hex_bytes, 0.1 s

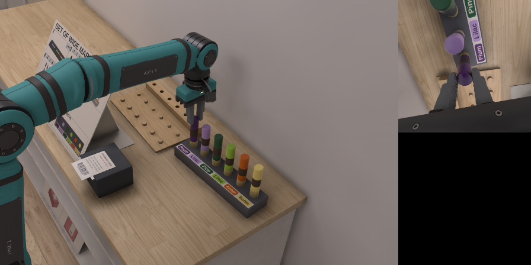R 28 825 1028, 0 100 0, -78 0 -63, 24. Base. Camera 971, 3 65 76, 100 -5 0

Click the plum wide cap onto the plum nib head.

800800800800800800FFF800800800
